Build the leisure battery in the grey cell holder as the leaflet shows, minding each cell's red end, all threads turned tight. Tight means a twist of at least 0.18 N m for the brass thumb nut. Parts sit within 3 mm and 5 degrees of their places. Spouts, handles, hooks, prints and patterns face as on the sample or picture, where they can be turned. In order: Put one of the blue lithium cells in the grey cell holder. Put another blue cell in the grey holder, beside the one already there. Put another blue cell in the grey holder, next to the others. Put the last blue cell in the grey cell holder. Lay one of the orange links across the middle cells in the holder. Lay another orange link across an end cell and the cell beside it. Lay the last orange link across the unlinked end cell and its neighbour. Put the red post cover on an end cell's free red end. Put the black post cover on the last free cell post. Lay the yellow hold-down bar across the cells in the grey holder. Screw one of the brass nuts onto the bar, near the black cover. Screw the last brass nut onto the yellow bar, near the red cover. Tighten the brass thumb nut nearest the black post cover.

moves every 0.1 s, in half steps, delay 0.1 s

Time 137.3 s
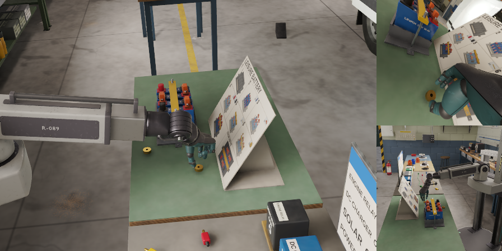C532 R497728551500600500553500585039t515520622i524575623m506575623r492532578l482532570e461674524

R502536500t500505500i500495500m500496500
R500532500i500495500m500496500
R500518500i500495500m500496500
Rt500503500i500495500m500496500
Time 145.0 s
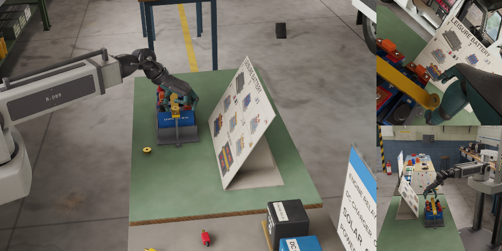C532 R484703596500600500600500508075t515501622i523592622m506592623r492531576l482532569e436653576

R506500499
hold
R502500500
hold
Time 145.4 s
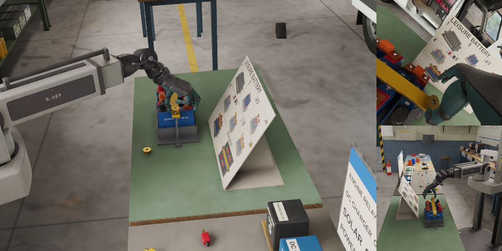C532 R485703596500600500600500508075t515502622i523592622m506593623r492531578l481533570e437653576

R504500503
R511502510
R517502519
R523502522498498500500
R528502517t500503500
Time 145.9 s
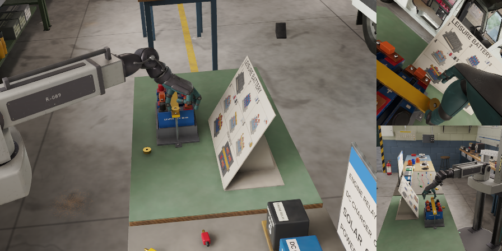C532 R486703598500600500600500508077t515500622i523592622m506593623r492531578l481533570e439653578

R532502505500500500500
R532502493t497504500
R527502482t495504500
R519500473t492504500
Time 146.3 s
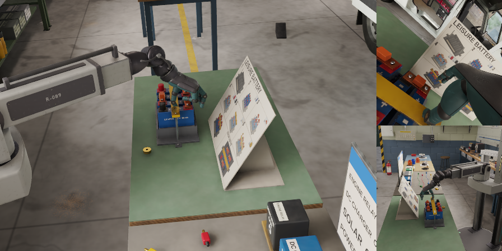C532 R492703600500600500600500508076t522502622i523592622m506593623r492531578l481533570e445653580

R507502467t489502500
R496502465t486498499
R484504473t486493499
R475504482t491489499
